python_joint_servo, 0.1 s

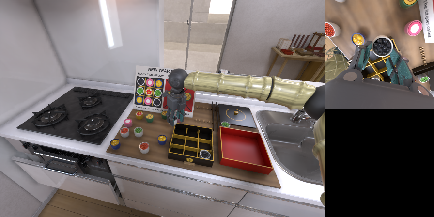R joints 98 28 84 103 96 86 35, 706 17 141, 0 1 -100, 63 -77 0, 49. Torso joints 641. Base. Camera 136 10 652, 78 10 -61, 13 -99 0
arm.servo_j([1.713, 0.492, 1.459, 1.800, 1.683, 1.493, 0.611])
arm.gripper.move(0.049)
torso.move(0.641)
base.move(0.000, 0.000, 0.000)

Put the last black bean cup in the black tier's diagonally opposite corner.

arm.servo_j([1.712, 0.553, 1.441, 1.829, 1.675, 1.486, 0.578])
arm.gripper.move(0.048)
